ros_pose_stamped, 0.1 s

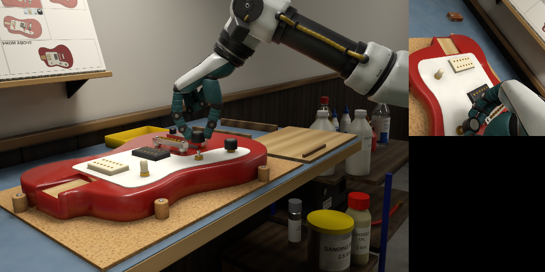R 588 -188 104, 0 0 -100, 100 9 0, 17, tips 16 30 124, 23 63 125, 6 61 125, -10 43 56, -22 42 51. Base. Camera 377 440 258, 29 -93 -24, -96 -29 -4
pose: {position: {x: 0.5878, y: -0.1882, z: 0.1041}, orientation: {x: -0.675, y: -0.738, z: 0.000, w: 0.000}}
gripper: {position: 0.0168}
thumb: {thumb_x: 0.0156, thumb_y: 0.0302, thumb_z: 0.1238}
index: {index_x: 0.0229, index_y: 0.0626, index_z: 0.1252}
middle: {middle_x: 0.0060, middle_y: 0.0612, middle_z: 0.1250}
ring: {ring_x: -0.0102, ring_y: 0.0430, ring_z: 0.0558}
little: {little_x: -0.0220, little_y: 0.0420, little_z: 0.0508}
base: {forward: 0.0000, left: 0.0000, turn_left: 0.000}

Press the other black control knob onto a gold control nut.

pose: {position: {x: 0.5883, y: -0.1884, z: 0.0986}, orientation: {x: -0.675, y: -0.738, z: 0.000, w: 0.000}}
gripper: {position: 0.0015}
thumb: {thumb_x: 0.0180, thumb_y: 0.0530, thumb_z: 0.1152}
index: {index_x: 0.0210, index_y: 0.0485, index_z: 0.1203}
middle: {middle_x: 0.0055, middle_y: 0.0506, middle_z: 0.1203}
ring: {ring_x: -0.0106, ring_y: 0.0425, ring_z: 0.0555}
little: {little_x: -0.0216, little_y: 0.0420, little_z: 0.0507}
base: {forward: -0.0001, left: -0.0001, turn_left: 0.000}
